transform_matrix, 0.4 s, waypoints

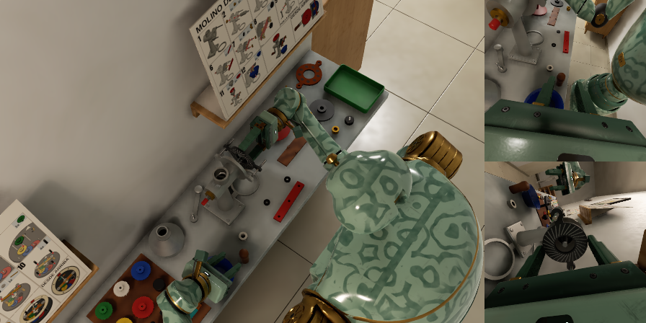R 516 -81 950, 1 100 0, 1 0 100, 83. L 366 183 934, -1 -79 -61, -100 1 0, 39. Base. Camera -12 465 2315, 34 -34 -88, -79 -61 -7
right matrix: -1.000 0.012 0.009 0.516 0.009 -0.005 1.000 -0.081 0.012 1.000 0.005 0.950; gripper: 0.083
left matrix: -0.002 -1.000 -0.007 0.366 -0.612 0.006 -0.791 0.183 0.791 0.003 -0.612 0.934; gripper: 0.039
base: 0.000 0.000 0.000

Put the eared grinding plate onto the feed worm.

right matrix: -1.000 0.012 0.009 0.516 0.009 -0.007 1.000 -0.054 0.012 1.000 0.007 0.949; gripper: 0.073
left matrix: -0.002 -1.000 -0.006 0.366 -0.612 0.006 -0.791 0.183 0.791 0.002 -0.612 0.934
